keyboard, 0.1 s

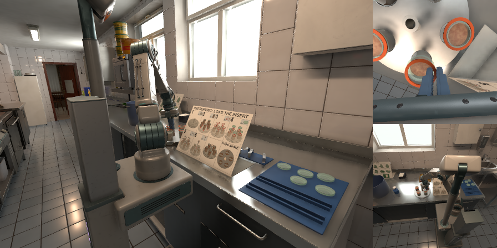R -103 308 1109, 12 99 -3, 96 -12 -26, 6. Base. Camera 429, -1 25 97, 100 3 0

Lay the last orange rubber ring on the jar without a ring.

> f2 x1
